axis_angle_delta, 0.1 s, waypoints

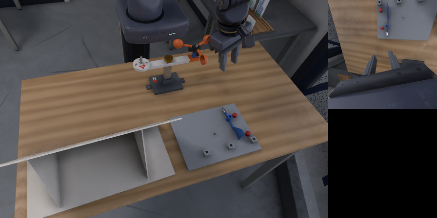R 505 148 210, 8 24 -97, 30 -93 -21, 36. Base. Camera 909 -227 665, -53 23 -82, 31 95 7

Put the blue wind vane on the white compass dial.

position: 5.0 0.7 -5.8; rotation: 0.07 -0.36 0.93 26.6
base: 0.0 0.0 0.0
